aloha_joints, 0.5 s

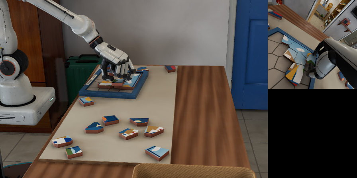R joints -2 -12 133 -19 24 13, 550 19 67, 2 1 -100, 99 -11 2, 24, tips 24 35 155, 24 97 157, 9 64 89, -14 61 79, -31 60 72. Torso joints 385. Base. Camera 846 -1635 697, -13 92 -37, 99 12 -3
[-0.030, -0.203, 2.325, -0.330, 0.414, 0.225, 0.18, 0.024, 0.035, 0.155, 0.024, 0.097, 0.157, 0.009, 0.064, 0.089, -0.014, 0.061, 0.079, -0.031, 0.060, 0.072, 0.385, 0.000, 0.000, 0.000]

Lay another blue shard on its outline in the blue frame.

[-0.016, -0.238, 2.363, -0.378, 0.444, 0.264, 0.06, 0.025, 0.050, 0.150, 0.026, 0.083, 0.151, 0.009, 0.064, 0.089, -0.014, 0.062, 0.079, -0.031, 0.060, 0.072, 0.385, 0.000, 0.000, 0.000]
